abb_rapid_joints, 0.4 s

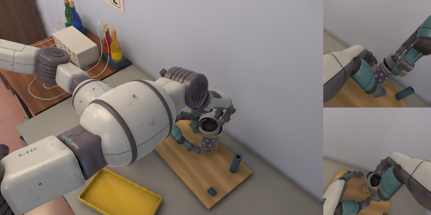R joints -33 127 64 80 90 -49 24, 927 -404 158, -1 1 -100, 100 8 -1, 68, tips 20 14 153, 34 102 155, 9 102 155. L joints 104 -13 -83 62 -3 -76 159, 918 -381 69, 71 -56 -43, -62 -79 1, 91, tips 21 -2 153, 30 -114 155, 6 -114 154. Torso joints 279. Camera 588 -840 809, 26 62 -74, 92 -39 0
T_ROB_R: MoveAbsJ [-33.2,126.8,64.4,79.5,90.2,-49.3,24.3], vmax, fine, tool0;
T_ROB_R: g_MoveTo 67.5;
T_ROB_R: Set_thumb [20.4,14.0,153.3];
T_ROB_R: Set_index [33.7,101.5,154.9];
T_ROB_R: Set_middle [9.1,102.4,154.9];
T_ROB_L: MoveAbsJ [104.5,-12.6,-83.1,62.4,-3.1,-76.2,159.3], vmax, fine, tool0;
T_ROB_L: g_MoveTo 91.4;
T_ROB_L: Set_thumb [21.4,-2.2,153.4];
T_ROB_L: Set_index [29.7,-114.0,154.5];
T_ROB_L: Set_middle [6.0,-114.0,154.4];
Set_torso [278.6];

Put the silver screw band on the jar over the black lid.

T_ROB_R: g_MoveTo 53.1;
T_ROB_R: Set_thumb [20.7,23.8,152.6];
T_ROB_R: Set_index [32.8,97.3,154.6];
T_ROB_R: Set_middle [9.1,97.2,153.8];
T_ROB_L: MoveAbsJ [104.3,-17.2,-82.7,52.1,-4.1,-70.4,159.7], vmax, fine, tool0;
T_ROB_L: g_MoveTo 91.9;
T_ROB_L: Set_thumb [21.5,-1.9,153.4];
T_ROB_L: Set_index [29.8,-114.2,154.5];
T_ROB_L: Set_middle [6.0,-114.2,154.4];
